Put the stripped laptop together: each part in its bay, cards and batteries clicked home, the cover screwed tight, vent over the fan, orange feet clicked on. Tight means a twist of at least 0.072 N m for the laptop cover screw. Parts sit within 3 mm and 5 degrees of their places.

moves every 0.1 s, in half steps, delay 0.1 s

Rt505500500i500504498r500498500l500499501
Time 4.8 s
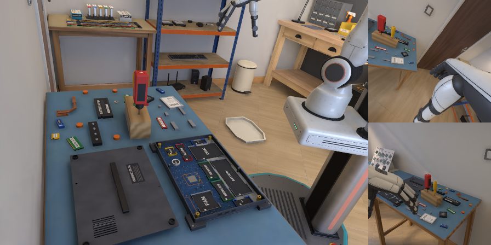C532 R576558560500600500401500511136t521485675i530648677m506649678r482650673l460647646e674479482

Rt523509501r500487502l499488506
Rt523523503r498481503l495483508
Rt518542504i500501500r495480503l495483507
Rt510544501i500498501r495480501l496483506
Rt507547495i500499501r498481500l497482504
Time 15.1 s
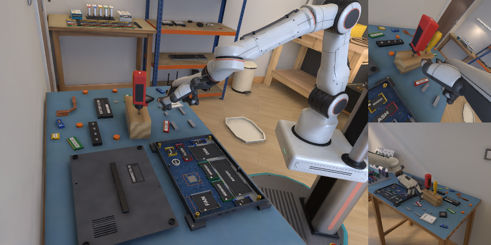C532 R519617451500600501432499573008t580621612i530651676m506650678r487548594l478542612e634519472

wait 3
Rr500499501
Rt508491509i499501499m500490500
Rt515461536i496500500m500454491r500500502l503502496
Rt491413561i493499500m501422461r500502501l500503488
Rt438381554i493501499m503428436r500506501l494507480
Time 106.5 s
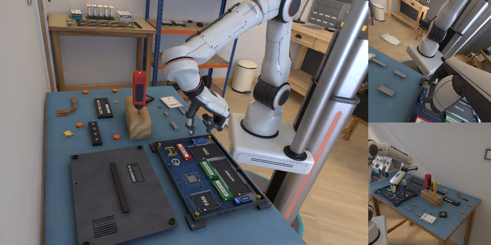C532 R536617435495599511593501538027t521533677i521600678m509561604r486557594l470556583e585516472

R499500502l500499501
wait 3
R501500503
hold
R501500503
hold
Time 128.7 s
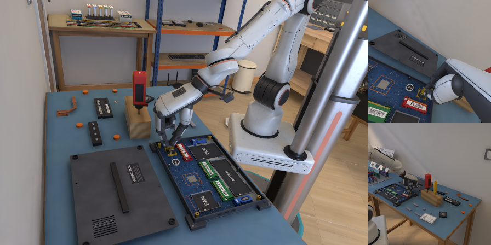C532 R511623417499600500404499473000t521557676i524577678m509564589r485560580l468560572e610510492

hold
hold
hold
hold
hold
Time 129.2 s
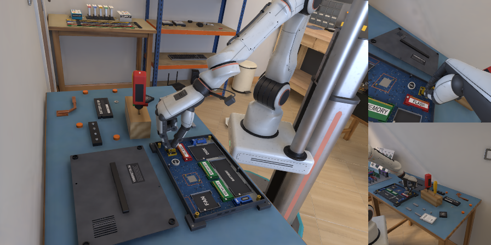C532 R512624417500600500404500473000t521557676i524577678m509564589r485560580l468560572e610510492

R500500500
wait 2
R501498503
hold
R501502503
R501506503498498499500
R501508503498496499500
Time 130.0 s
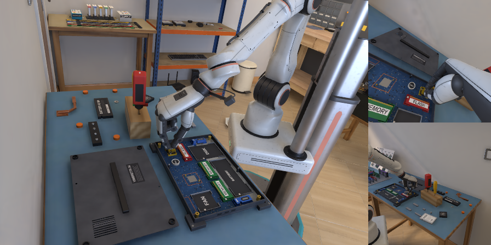C532 R512624417500600500404500473000t521557676i524577678m509564589r485560580l468560572e610510492

R501508503500496500500
R502506501
R501504503
R501506503
hold
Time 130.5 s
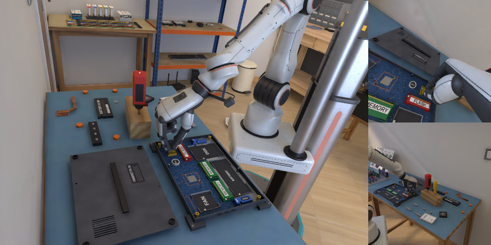C532 R512626417500600500404500471000t521557676i524577678m509564589r485560580l468560572e609510492

R501508503
hold
hold
R502512501501494498500
R502516501501492498500
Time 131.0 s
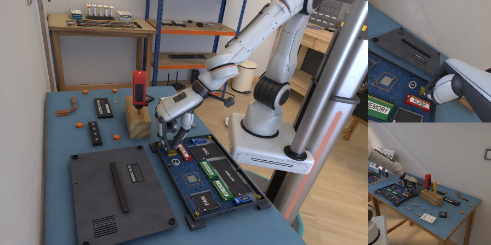C532 R512626417500600499404500471000t521557676i524577678m509564589r485560580l468560572e609510492

R501526503500504500500
R502534505500514500500
R502542505501508498500
R503550504501496498500
R504550505
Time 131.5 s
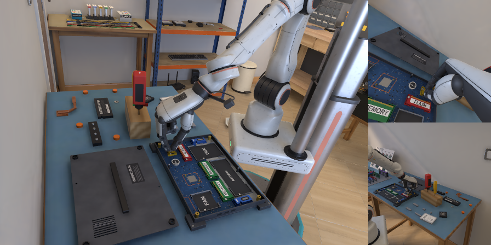C532 R511626417499600499404499473000t520556676i523575678m509564589r485560580l468560572e608510491

R504546505
R502526505
R502506505
R503498504
R503494504
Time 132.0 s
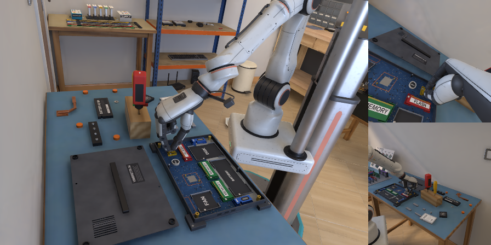C532 R512626417500600499404500471000t521556676i524576678m509564589r485560580l468560572e609511492

R503492504
hold
hold
hold
R500496500t503520493i503482492m500500501l501499501
R500500500t502510496i501491496m500500503r500498503l501498505
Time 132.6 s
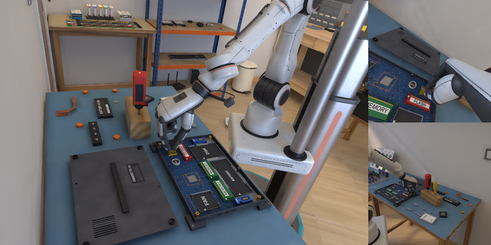C532 R512626417500600499404500471000t521557676i524576678m509564589r485560580l468560572e610510492

Rt501498499i499503499m500499508r500497509l501497509
Rt501494500i499506500m500498509r500497512l501497510
R501496503t501493501i499507501m500499507
R501492503r500500506l501499504
R501482503t500498501i500502501m500500503
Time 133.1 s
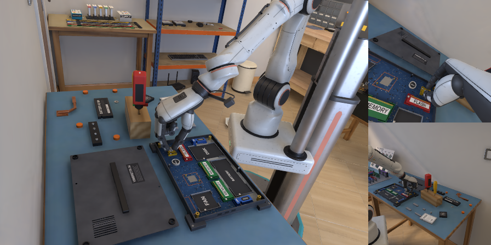C532 R512626417500600499404500471000t521552676i523581678m509562599r486557591l469556583e609510492

R501472503m500500503
R501464503t500501500m499500503
R501462503m499500503
R502476501m500500503
R502490501
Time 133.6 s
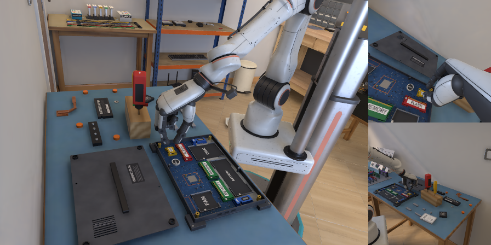C532 R512618417500600499404499471001t521550677i523583679m509562603r486557594l470555585e612510494

hold
hold
Rt510513497i502505500m499496499r500496499l502497499
Rt511522492m499500505
Rt510522492i501510502m499501505r500496499
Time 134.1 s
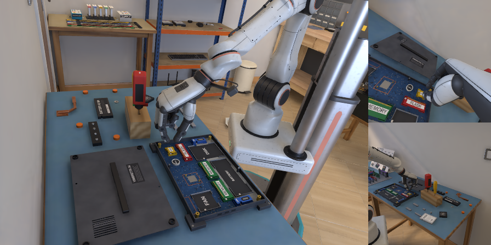C532 R512617417500600499404500471000t526556676i524585678m509560605r486555594l470554584e613511495

Rt508521490i502510502m499501506r500496499l502498500
Rt507520488i502510502m499502506
Rt506520487i502510502m499502506r500497499l501499501
Rt505519486i503510501m500502506r500497500l501499502
Rt504518485i502510501m500502506r500498501
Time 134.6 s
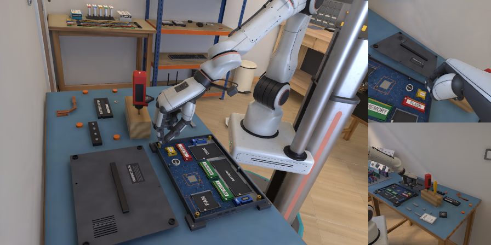C532 R512617417500600499404500471000t539590658i527601682m507563615r486550593l471551584e613511495

Rt503516486i502510501m500503506r500498501l502499502
Rt502514488i501510500m500503506r500498502l502499502
Rt501512490i500510500m500503506
Rt500509491i500510499m500503506l502499502
R496498500t501508487i501519498m500507510
